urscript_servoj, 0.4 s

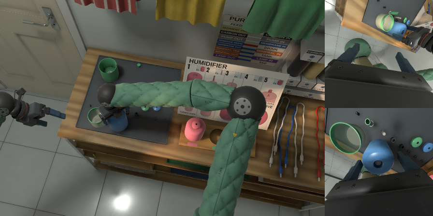R joints 129 21 -119 111 -59 67 -135, 649 43 104, 0 0 -100, 50 -87 0, 99. L joints 73 65 -44 120 -61 90 -120, 605 277 217, -1 -58 -82, 0 -82 58, 104. Torso joints 453. Base. Camera 147 -117 1330, 39 -3 -92, -8 -100 0
servoj([2.2466, 0.3623, -2.0772, 1.9423, -1.0355, 1.1739, -2.3557]) # right
rq_move(25) # right
servoj([1.2788, 1.1348, -0.7622, 2.0933, -1.0586, 1.5776, -2.0994]) # left
rq_move(13) # left
set_torso([0.453])
set_base([0.000, 0.000, 0.0000])

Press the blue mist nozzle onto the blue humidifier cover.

servoj([2.2742, 0.4832, -2.0684, 1.9261, -1.0258, 1.2700, -2.5502]) # right
servoj([1.2778, 1.1340, -0.7633, 2.0932, -1.0603, 1.5768, -2.0996]) # left
set_base([0.000, 0.000, 0.0002])
